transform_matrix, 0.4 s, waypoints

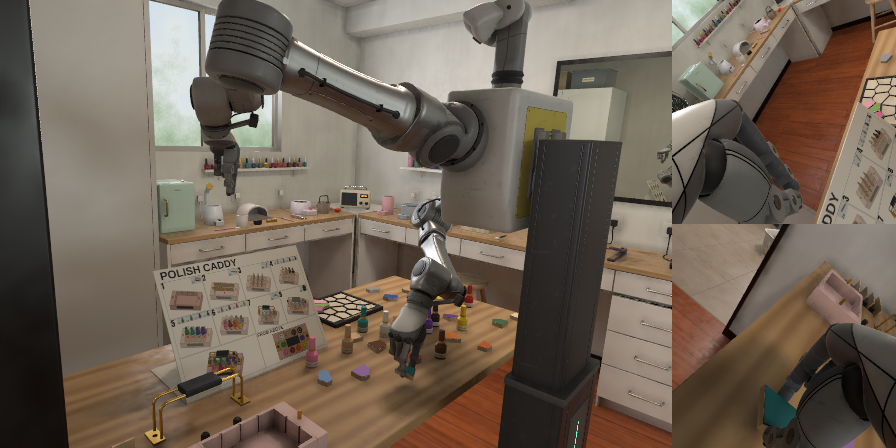R 162 143 45, -1 3 -100, -11 99 3, 14, tips 15 30 134, 17 73 135, 7 48 67, -11 47 60. L 525 398 450, 2 -2 -100, -75 66 -3, 0, tips 17 -41 134, 20 -54 135, 7 -47 74, -11 -44 65. Base. Camera -398 973 579, 69 -70 -19, -71 -71 3
right matrix: -0.994 -0.109 -0.005 0.162 -0.110 0.994 0.027 0.143 0.002 0.028 -1.000 0.045; gripper: 0.014; thumb: 0.015 0.030 0.134; index: 0.017 0.073 0.135; middle: 0.007 0.048 0.067; ring: -0.011 0.047 0.060
left matrix: -0.661 -0.750 0.023 0.525 -0.750 0.661 -0.018 0.398 -0.002 -0.029 -1.000 0.450; gripper: 0.000; thumb: 0.017 -0.041 0.134; index: 0.020 -0.054 0.135; middle: 0.007 -0.047 0.074; ring: -0.011 -0.044 0.065
base: 0.000 0.000 0.000

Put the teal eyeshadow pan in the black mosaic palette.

right matrix: -0.994 -0.110 -0.011 0.212 -0.110 0.994 0.026 0.130 0.008 0.027 -1.000 0.116; gripper: 0.001; thumb: 0.016 0.044 0.130; index: 0.018 0.060 0.132; middle: 0.007 0.048 0.068; ring: -0.011 0.046 0.061
left matrix: -0.663 -0.748 0.016 0.525 -0.748 0.663 -0.015 0.399 0.001 -0.022 -1.000 0.450; thumb: 0.018 -0.044 0.133; index: 0.020 -0.056 0.135
